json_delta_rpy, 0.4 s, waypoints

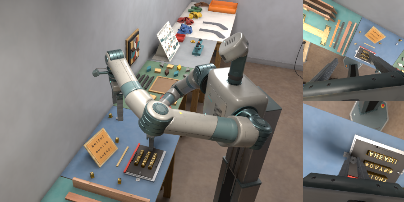R 331 -332 39, 0 0 -100, 40 92 0, 25. L 569 -103 544, 0 0 -100, 0 -100 0, 128. Base. Camera 729 989 1359, -23 -79 -57, -96 26 3

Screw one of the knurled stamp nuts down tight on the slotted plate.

{"right": {"position": {"x": -0.3, "y": 1.2, "z": -1.2}, "rotation": {"roll": -0.1, "pitch": 0.1, "yaw": -56.9}, "grip": 0.01}, "left": {"position": {"x": 0.5, "y": 0.8, "z": -0.2}, "rotation": {"roll": -0.1, "pitch": -0.1, "yaw": 0.0}}, "base": {"forward": 0.1, "left": 0.1, "turn_left": 0.0}}
